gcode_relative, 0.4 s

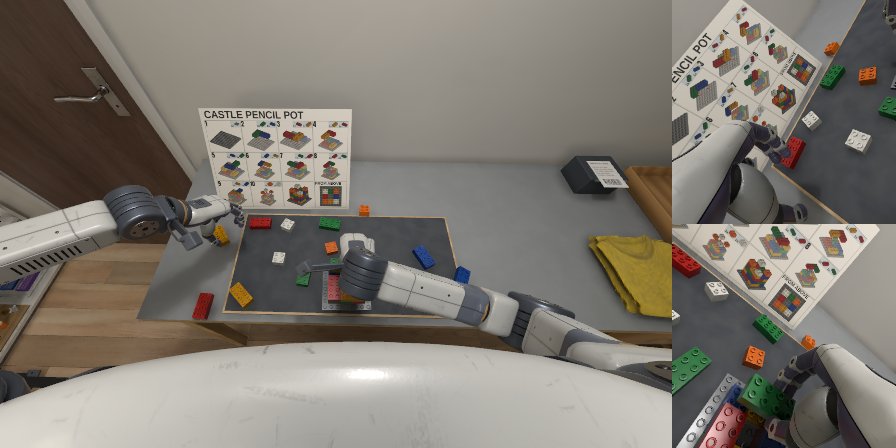R 382 -37 92, -1 0 -100, 100 -3 -1, 26, tips 15 24 124, 24 66 125, 7 66 125, -10 42 56, -22 41 51. L 451 261 141, 0 0 -100, -82 57 0, 54, tips 15 -12 125, 24 -81 126, 7 -82 125, -10 -40 66, -21 -39 59. Base. Head -1 58. Camera 119 0 696, 53 -1 -85, -2 -100 0

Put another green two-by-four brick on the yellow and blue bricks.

T1 G91 G1 X0.9 Y1.9 Z-5.7 A0.0 B0.0 C0.3 S11.2
T2 G91 G1 X0.0 Y0.0 Z0.0 A0.0 B0.0 C0.0 S54.2
